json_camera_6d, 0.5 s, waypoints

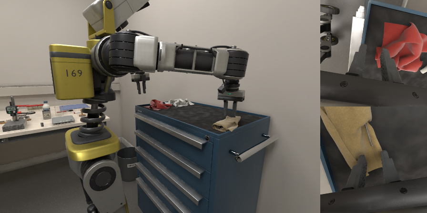R 344 39 753, 4 97 24, -77 -12 62, 26. L -121 -97 1017, 7 96 25, 82 -20 53, 25. Base. Camera 614, 0 -98 -20
{"right": {"position": [0.344, 0.039, 0.753], "rotation": [-0.632, 0.208, -0.746, -0.773, -0.118, 0.623], "gripper": 0.026}, "left": {"position": [-0.121, -0.097, 1.017], "rotation": [-0.563, -0.172, 0.809, 0.824, -0.198, 0.531], "gripper": 0.025}, "base": [0.000, 0.000, 0.000]}

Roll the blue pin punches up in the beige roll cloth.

{"right": {"position": [0.346, 0.054, 0.758], "rotation": [-0.629, 0.217, -0.746, -0.775, -0.112, 0.621], "gripper": 0.026}, "left": {"position": [-0.121, -0.098, 1.017], "rotation": [-0.562, -0.172, 0.809, 0.824, -0.198, 0.531], "gripper": 0.025}, "base": [0.000, 0.000, 0.000]}
